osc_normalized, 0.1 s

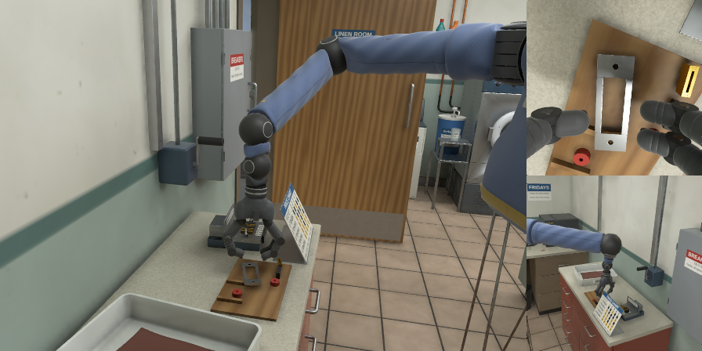R 676 -339 64, 3 9 -100, -100 -9 -4, 46, tips 0 -35 159, 15 33 160, -15 33 160. Camera 676 745 650, -2 -95 -30, -100 1 3

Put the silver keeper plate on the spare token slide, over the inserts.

[0.000, 0.005, -0.042, -0.006, 0.004, 0.000, 0.39, 0.000, 0.000, 0.000, 0.000, 0.000, 0.000, 0.000, 0.000, 0.000]
